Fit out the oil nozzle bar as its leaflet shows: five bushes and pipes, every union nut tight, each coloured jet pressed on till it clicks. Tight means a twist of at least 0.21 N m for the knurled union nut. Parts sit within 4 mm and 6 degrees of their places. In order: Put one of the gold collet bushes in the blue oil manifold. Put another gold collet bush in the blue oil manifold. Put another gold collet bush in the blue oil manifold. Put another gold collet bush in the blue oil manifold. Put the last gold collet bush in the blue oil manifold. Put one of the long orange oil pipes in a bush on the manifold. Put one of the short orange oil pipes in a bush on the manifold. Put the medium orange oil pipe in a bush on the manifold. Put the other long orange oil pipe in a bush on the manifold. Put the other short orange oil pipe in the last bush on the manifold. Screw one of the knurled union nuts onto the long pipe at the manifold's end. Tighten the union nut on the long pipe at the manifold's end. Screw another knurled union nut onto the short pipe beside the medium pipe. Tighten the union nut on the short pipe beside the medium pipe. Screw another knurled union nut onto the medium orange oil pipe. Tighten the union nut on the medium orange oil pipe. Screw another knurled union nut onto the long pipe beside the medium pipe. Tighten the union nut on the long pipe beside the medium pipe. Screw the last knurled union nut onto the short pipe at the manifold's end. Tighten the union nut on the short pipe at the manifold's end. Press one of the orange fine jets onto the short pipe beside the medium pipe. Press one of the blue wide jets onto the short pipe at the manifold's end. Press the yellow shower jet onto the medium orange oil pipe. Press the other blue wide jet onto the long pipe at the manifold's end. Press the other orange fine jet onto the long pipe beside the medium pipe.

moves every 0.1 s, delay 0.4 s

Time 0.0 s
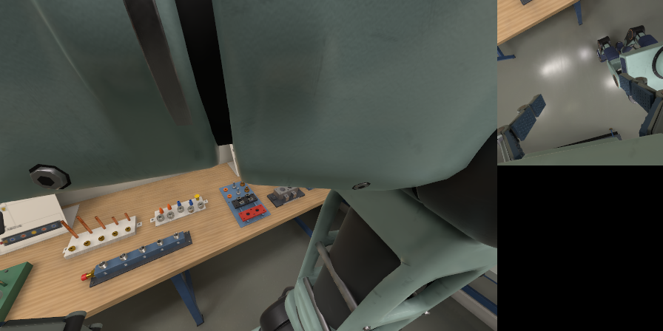C533 R435574255496600499594504533138e524504270

hold
R500497500
R500491500e500491500
R500482500e500482500
R500476500e500478500
R500476500e500479500
R500478500e500479500
R500479500e500479500
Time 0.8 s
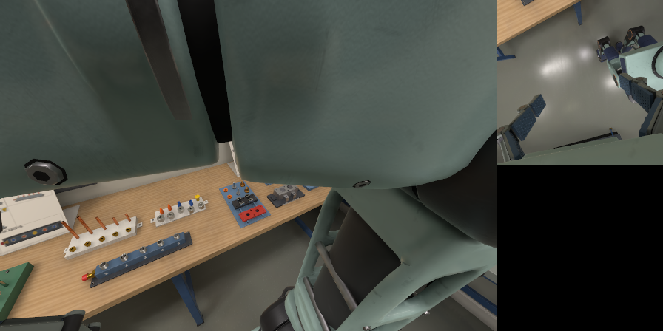C533 R435573255496600499594504533138e524505270

R500483500e500479500
R500491500e500484500
hold
hold
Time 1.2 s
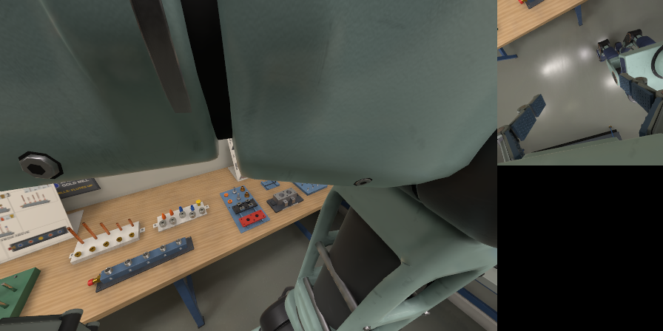C533 R435572255496600499594504533138e524505270

hold
hold
hold
B500501500
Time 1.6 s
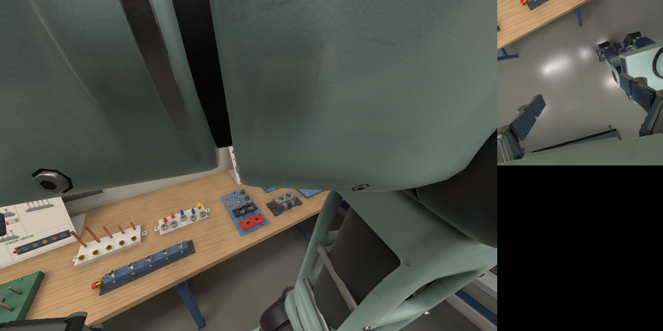C533 R435574255496600499594504533138e524504270

B501504501
B503509502
B505513502
B506517503
B507520504
B508524505
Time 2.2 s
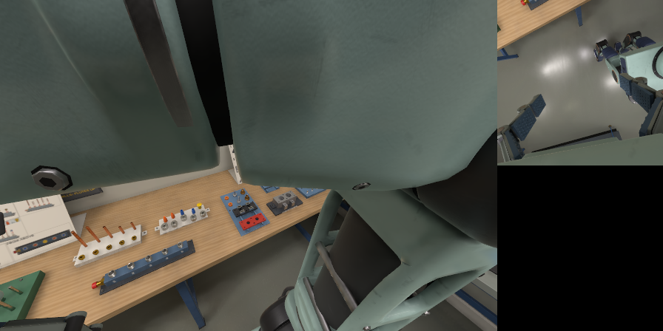C533 R435574255496600499594504533138e524504270

B509527505
B510529505
B511531506
B512534506
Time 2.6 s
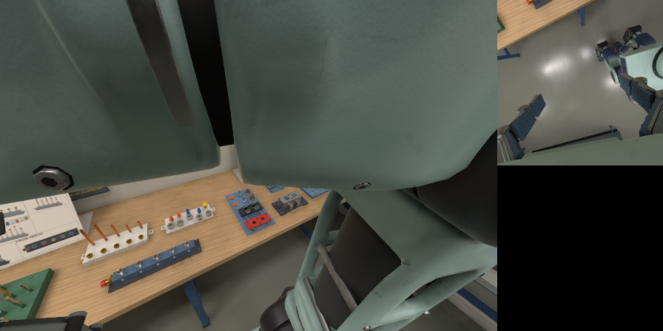C533 R435574255496600499594504533138e524504270

B512536507
B512538507
B513539507
B513538507
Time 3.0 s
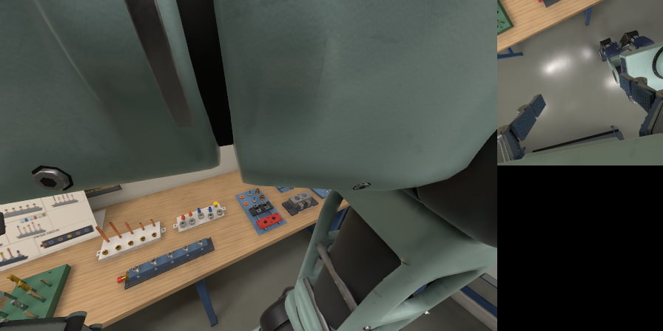C533 R435574255496600499594504533138e524504270

B513538507
B513538507
B513537507
B512536507
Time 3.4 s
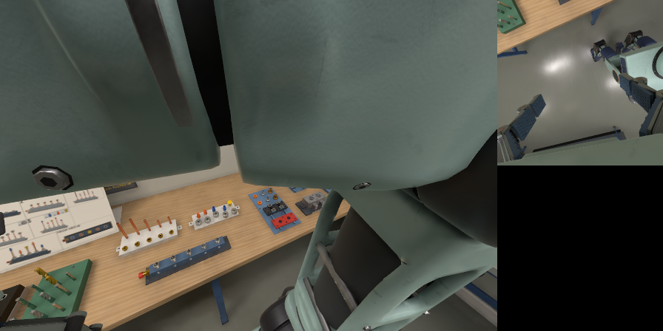C533 R435574255496600499594504533138e524504271

B511534507
B511532506
B510529505
B509527505
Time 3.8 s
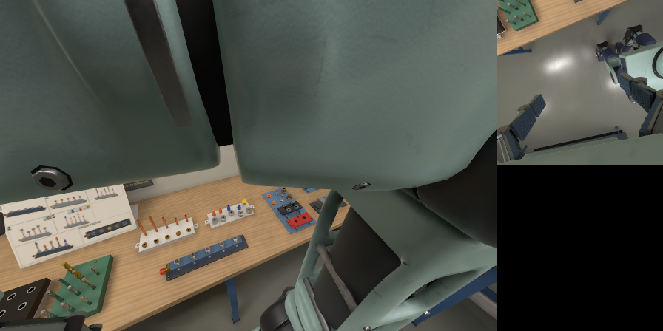C533 R435574255496600499594504533138e524504270

B508524505
B507521504
B506516503
B504512502
